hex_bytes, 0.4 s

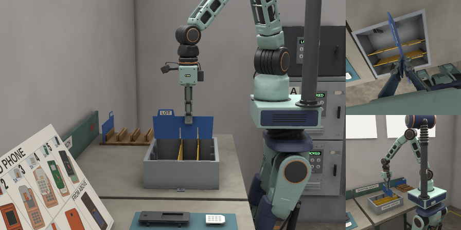R 50 326 1490, 0 100 1, 7 -1 100, 2. Base. Camera 514, 0 21 98, 100 1 0

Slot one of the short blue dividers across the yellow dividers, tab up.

7F57FD90C81E818801FFF800800800
